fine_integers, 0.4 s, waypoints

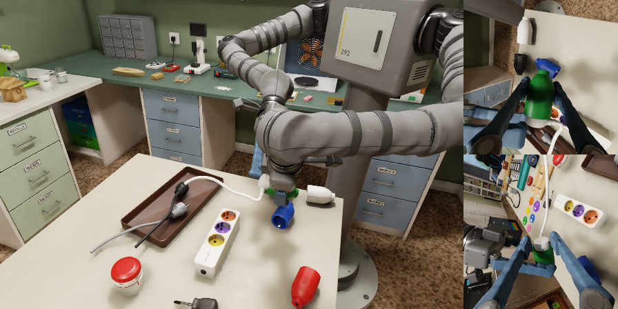R 592 153 952, 62 59 -52, 0 -66 -75, 38. L 557 199 906, -38 -36 -85, 61 59 -52, 42. Camera 956 603 1345, -45 -72 -53, -85 53 1
59194,15315,95171,-21948,3437,-7529,3779,55687,19899,90564,-11068,-26036,7274,4152

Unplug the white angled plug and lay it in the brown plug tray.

61141,18665,92235,-21854,3475,-7563,3379,55703,19895,90600,-11081,-26045,7285,3229
